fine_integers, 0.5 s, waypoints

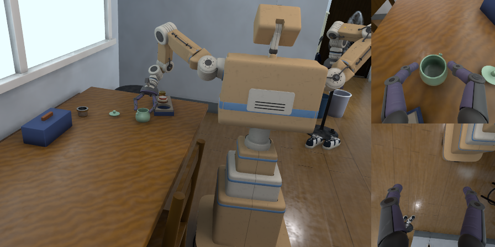R 336 -381 193, -10 0 -100, 0 100 0, 126, tips 0 -74 146, 0 74 147. L 45 581 62, -81 10 -57, 13 99 0, 61, tips 0 39 146, 0 -39 147. Base. Camera -1412 269 698, 90 6 -43, 10 -99 7
33630,-38112,19274,2,-30430,-22,12610,0,-7441,14611,0,7366,14673,4544,58142,6174,-1392,-21786,-686,6127,0,3871,14600,0,-3916,14679,0,0,0

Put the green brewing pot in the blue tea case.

33634,-38111,19272,3,-30420,-22,12610,0,-7436,14613,0,7360,14675,4536,58122,5754,-1403,-21820,-691,3829,0,1842,14209,0,-1120,13994,-3,-3,-1
